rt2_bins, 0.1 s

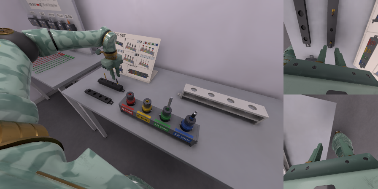R 314 -403 1053, 0 0 -100, -92 -40 0, 55. L 517 413 971, 0 0 -100, 99 -17 0, 26. Base. Head 28 46. Camera 163 38 1311, 61 33 -72, 48 -88 0

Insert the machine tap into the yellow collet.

0 128 128 128 128 128 128 127 128 128 120 127 129 128 195 128 128 128 128 128
